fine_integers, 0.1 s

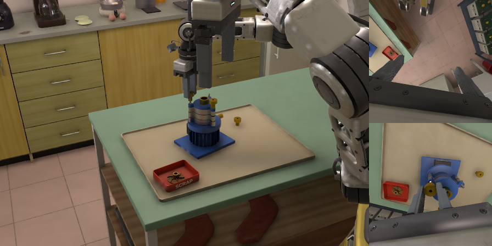R 585 -292 204, 0 0 -100, -23 -97 0, 26. L 321 244 530, 0 0 -100, 0 100 0, 110. Base. Camera 110 899 804, 34 -81 -49, -93 -37 -3
58474,-29171,20407,-31189,3568,-71,2555,32094,24443,52960,11,-31410,13,11000,0,0,0

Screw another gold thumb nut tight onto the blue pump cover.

58473,-29171,19607,-31183,3581,-78,1576,32075,24446,52966,10,-31412,13,11000,13,-8,-1
